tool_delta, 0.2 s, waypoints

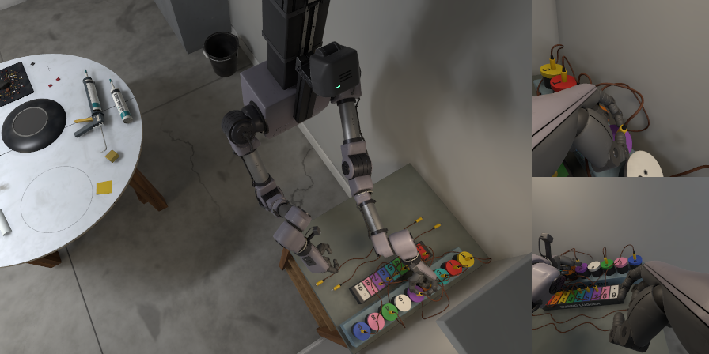R 230 1161 178, 65 70 28, 28 12 -95, 9, tips 15 30 108, 22 63 109, 5 44 74, -11 40 66, -27 37 60. L 541 1231 56, -12 64 -76, -99 -13 4, 0, tips 15 -36 108, 22 -56 110, 5 -45 63, -12 -43 56, -28 -40 51. Base. Camera 1367, -1 92 38, 100 1 0

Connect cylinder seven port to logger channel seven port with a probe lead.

R500500500500500500501t500500500i500500500m500500500r500501499l500500500 L492499503500500500499t505473482i498524481m500500500r500500499l500500500 B500500500
